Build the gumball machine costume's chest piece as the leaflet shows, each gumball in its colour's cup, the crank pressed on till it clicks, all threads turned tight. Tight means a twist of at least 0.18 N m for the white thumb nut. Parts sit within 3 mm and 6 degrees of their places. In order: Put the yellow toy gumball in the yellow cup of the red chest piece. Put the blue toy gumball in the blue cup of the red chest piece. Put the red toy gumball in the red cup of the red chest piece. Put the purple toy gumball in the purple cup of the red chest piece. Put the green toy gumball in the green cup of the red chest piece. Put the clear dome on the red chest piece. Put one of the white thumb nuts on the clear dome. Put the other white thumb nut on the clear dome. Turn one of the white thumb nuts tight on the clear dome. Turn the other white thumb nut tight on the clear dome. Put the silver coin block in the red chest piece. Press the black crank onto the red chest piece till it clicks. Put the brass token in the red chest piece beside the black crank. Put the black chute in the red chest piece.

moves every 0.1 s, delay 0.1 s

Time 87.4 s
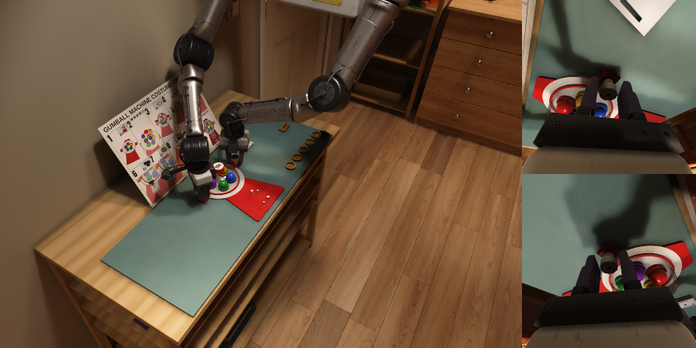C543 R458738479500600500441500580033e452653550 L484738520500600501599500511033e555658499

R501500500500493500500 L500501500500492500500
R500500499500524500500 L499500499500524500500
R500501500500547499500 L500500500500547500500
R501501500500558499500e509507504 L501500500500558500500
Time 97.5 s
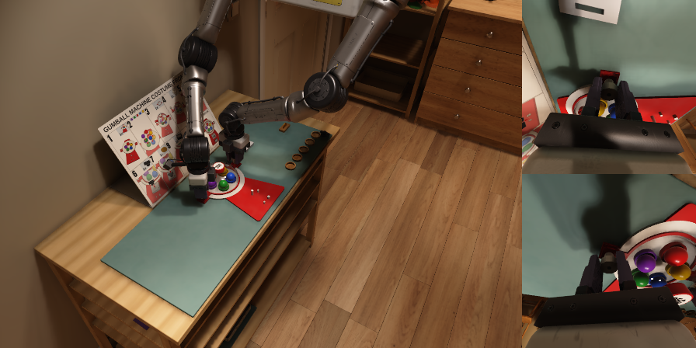C543 R459738478500600500525500597025e457656552 L483738520500600500572500430024e550653493

R500501500500560500500 L501500501500560500500
R500501500500556500510 L500500501500556500510
R500501500500538500508 L501500501500537500509
R500500500499513500500 L500500501500512499500
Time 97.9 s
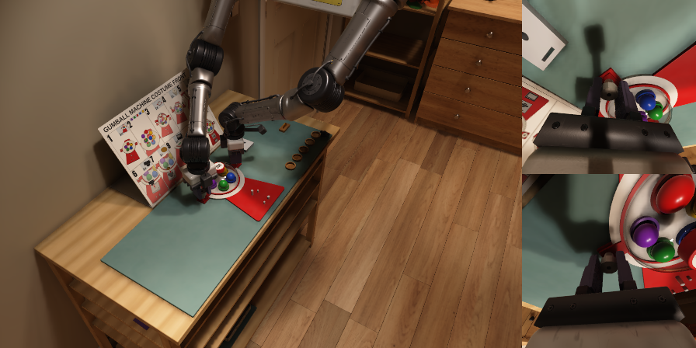C543 R459738479500600500584500555025e462659553 L483738520500600500506500400025e546649490

R500500500500479500500 L500499501500480500500
R499500500500453500500e487492496 L499499499500453500500
R499500499500440500500 L501500499500440500500
R499500500500438500500 L500500500500438500500
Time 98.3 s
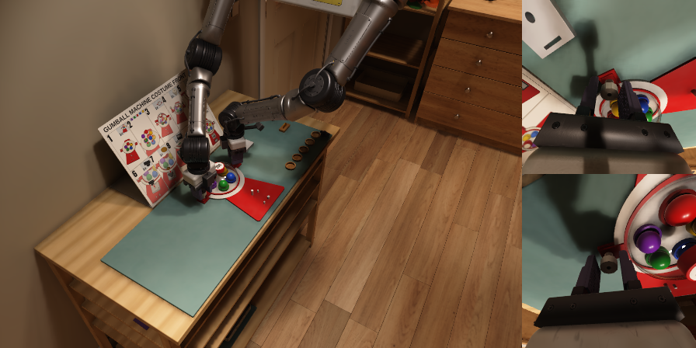C543 R458738478500600500545500589033e458657552 L483738520500600500555500417033e549652493

R500500501500438500500 L500500500500438500500e510511509
R500500500500439500500 L500500499499438500500
R500500499500439500500 L499500499499439500500
R500500500501443500485e489490493 L500501500500443500485
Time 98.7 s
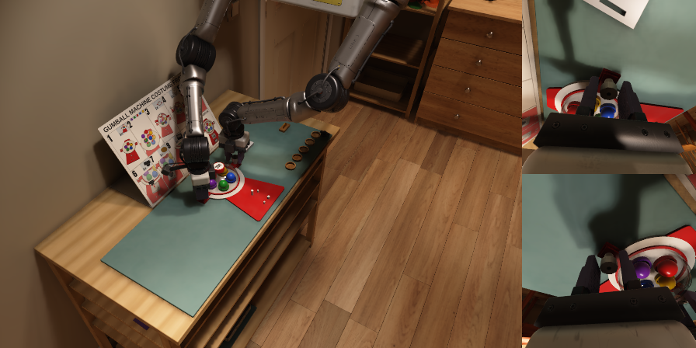C543 R458738478500600500458500591033e453653550 L483738520500600500600500491033e553656497

R500500501501465500500 L501501501500465500500
R500500500500492499500 L500500500500492500500
R501501500500524499500 L500500500500524501500
R500501500500547500500 L500500500500547501500
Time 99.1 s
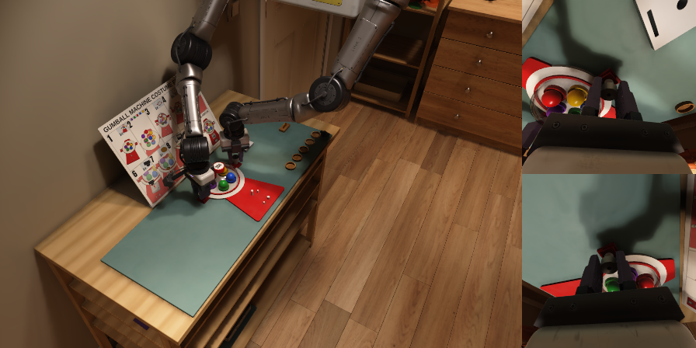C543 R458738478500600500443500582024e452652550 L484738520500600500600500508024e555658499

R501501500500558500500 L500500500500558500500
R501501500500560500493e511508504 L499500500500560500493
R501501500500561500504 L500500500500561500504
R500501500500561500500 L500500500500560500500
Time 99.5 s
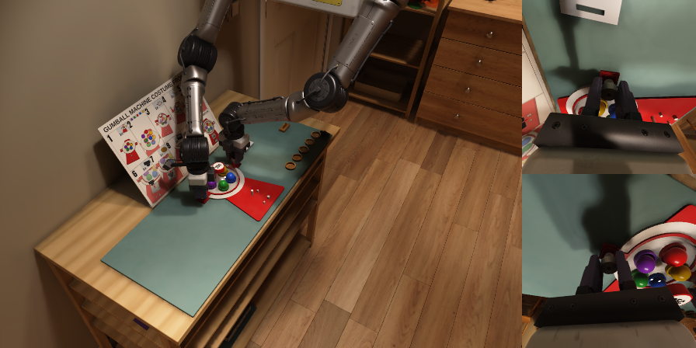C543 R458738478500600500524500597024e457656552 L483738520500600500571500430024e550653494

R500501500500561500500 L501500500500560501500
R500501500500557500510e512507503 L500500500500556501510
R500501499500537500509 L500500501500537500509
R500500499500512500500 L499500500500512500500
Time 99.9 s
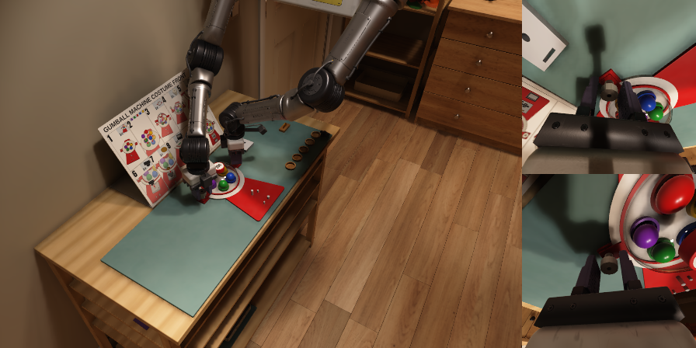C543 R459738478500600500584500555034e461659553 L483738520500600500505500400034e546649490

R500499500500479500500 L500500500500479500500
R500499500500453500500 L501500499500453500500e508507504
R499499500500441500500 L500500500500441500500
R500500500500439500500 L499500500500439500500
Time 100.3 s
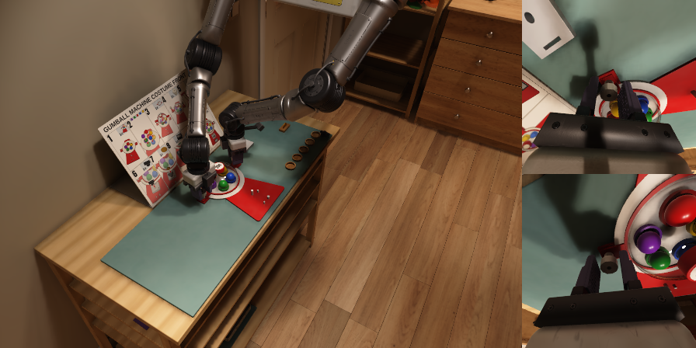C543 R458738478500600500545500589033e458657552 L483738520500600500555500416033e549651492

R500501501500438500500e486491495 L500500501500438500500
R500501501500438500500 L501500500500438500500
R499499500500438500500 L500500499499438500500
R500499500500443500485 L500500500499442500485
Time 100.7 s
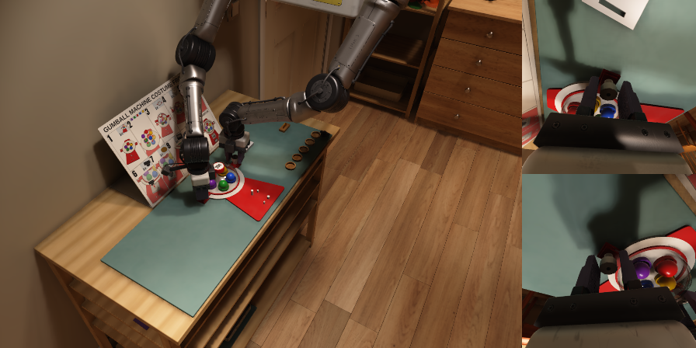C543 R458738478500600500458500591033e453653550 L483738520500600500600500491033e554656497

R500500500500465500500 L500501501500464500500
R500501500500492499500 L500501500500493500500
R501500499500524499500e503502500 L500500499500524500500
R501500499500547500500 L499500500500547500500
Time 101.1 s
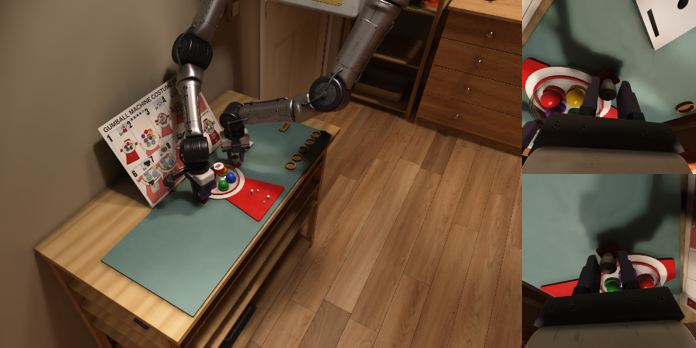C543 R458738478500600500443500582026e452652550 L484738520500600500600500508025e555657499

R501500500500558500500 L500500500500558500500
R500500500500560500500 L500500500500560500500
R500500500500560500492e510508504 L500500500500560500493
R500500500500560500500 L500500500500560500500
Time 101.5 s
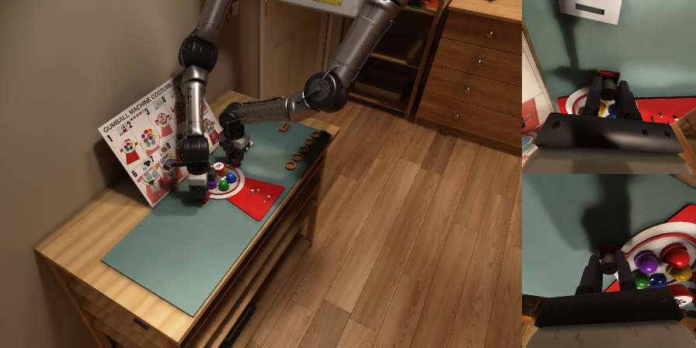C543 R459738478500600500525500597025e457656552 L483738520500600500572500430024e550653494

R500500500500560500500 L500500501500560500500
R500500500500556500510 L500500501500556500510e488486491
R500500499500537500508 L500500501500538500509
R499500499500512500500 L500499501500513500500
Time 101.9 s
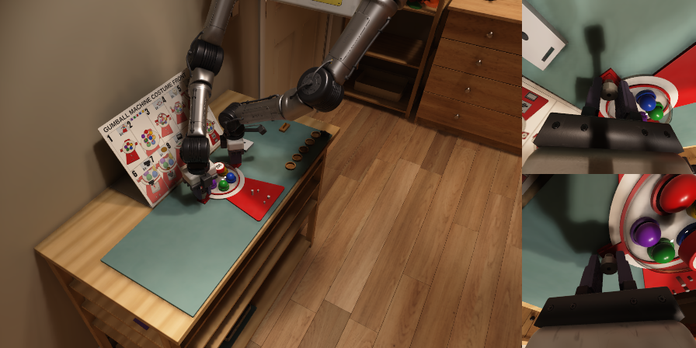C543 R459738479500600500584500555025e462659553 L483738520500600500505500400024e545648490

R499500499500480500500 L501499501500479500500
R499500499500453500500e486492496 L501499501500452500500
R500500501500440500500 L500500499500440500500
R499500501500438500500 L499500499500438500500
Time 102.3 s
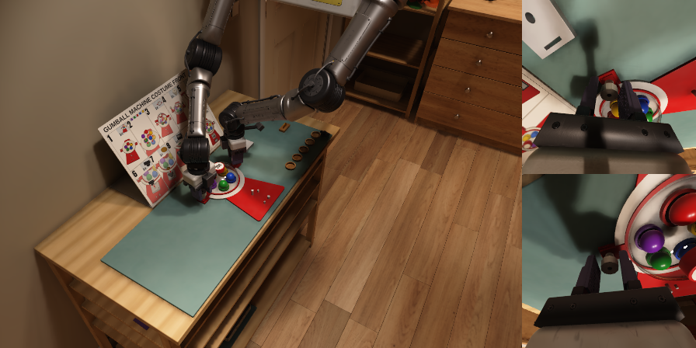C543 R458738478500600500545500589033e458657552 L483738520500600500555500417033e549651492

R500500500500438500500 L500500500500438500500
R500500500500438500500e487490493 L501501500500438500500
R501500500500438500500 L500501500499438500500
R499500500501443500485 L500500500499443500485
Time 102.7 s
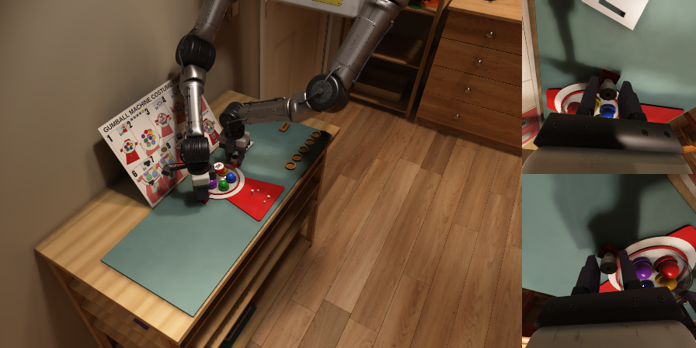C543 R458738478500600500458500591033e453653550 L483738520500600500600500492033e554657497

R500500500501465500500 L500500501500465500500
hold
L499500499500500500500
hold
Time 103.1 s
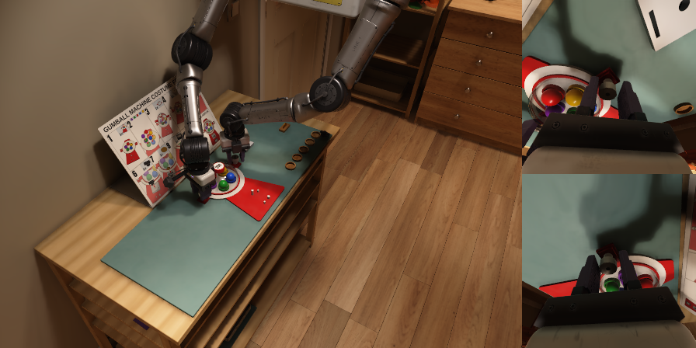C543 R458738478500600500432500573025e452652549 L484738520500600500598500522027e555658500

R500500501500501500500
hold
R501500500500501500493
R501500500500500500504 L500500500500500500493
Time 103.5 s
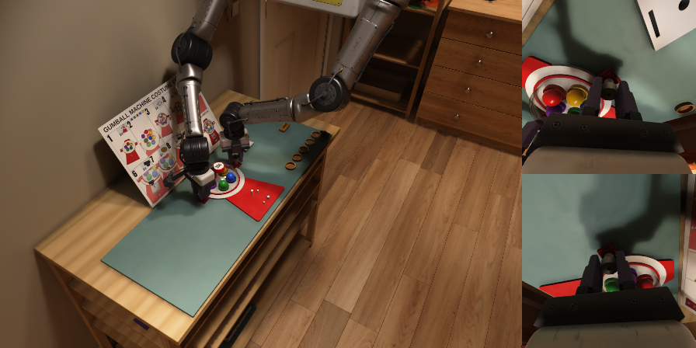C543 R458738478500600500433500574024e452652549 L483738520500600500598500521024e555658500

L500500500500500500504
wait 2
R500501500500524500500 L500500500500524500500
R500501500499549500500 L500500500500549500500
R500501500499560500500e508508506 L500500500500560500500
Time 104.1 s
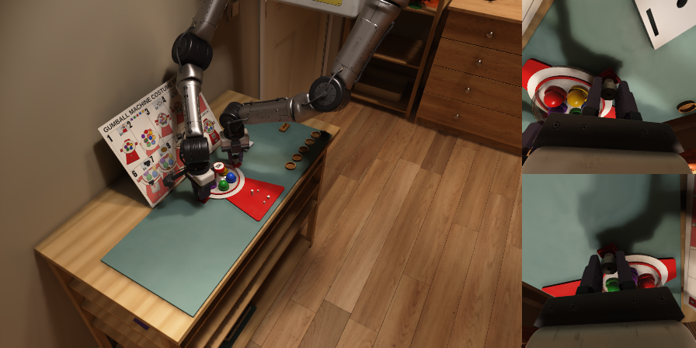C543 R458738478500600500451500587024e453653550 L483738520500600500600500499024e554656497

R500501500499560500500 L500500500500560500500
R500501499499560500500 L500500500500560500500e487486487
R500501499499561500500 L500500500500560500500
R500501499499561500500 L500501500500560500500
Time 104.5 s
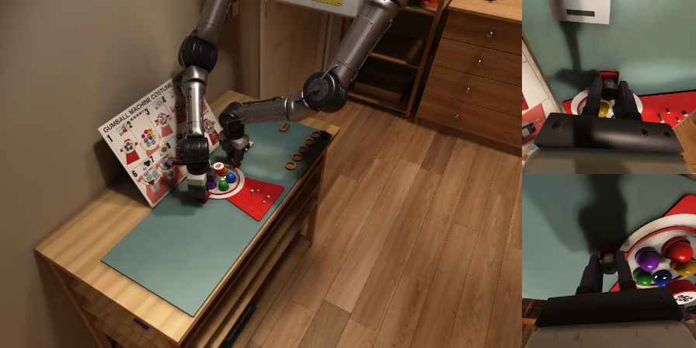C543 R458738479500600500534500594024e458657552 L483738520500600500563500423024e548651492

R500501499499557501510e512508504 L501501501500556500510
R500501499499538501509 L501500501500537501509
R500500499499513500500 L501500501500512500500
R500500499499480500500 L501500501500479500500
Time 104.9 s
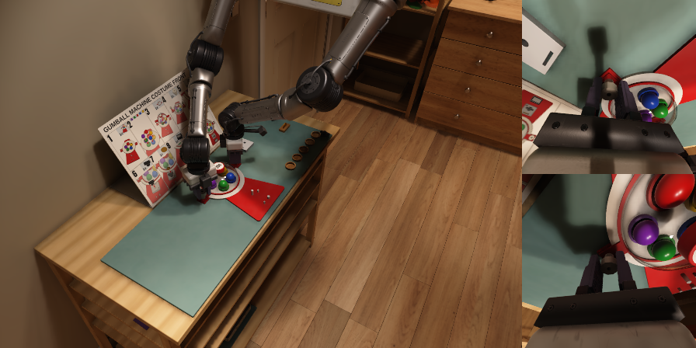C543 R459738479500600501585500553025e461659553 L483738520500600500504500400024e546648490

R499500500499454500500 L500500500500453500500
R499500500499441500500 L500500499500441500500
R500500500500438500500e485490496 L500500500500438500500
R500500501500438500500 L500500500500438500500
